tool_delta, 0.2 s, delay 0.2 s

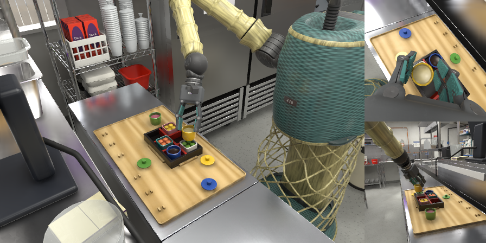R -2 615 847, -16 77 -62, -97 0 25, 52. Base. Camera 739, -2 57 82, 100 4 0

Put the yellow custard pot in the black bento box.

R473548491504500494494 B500500500
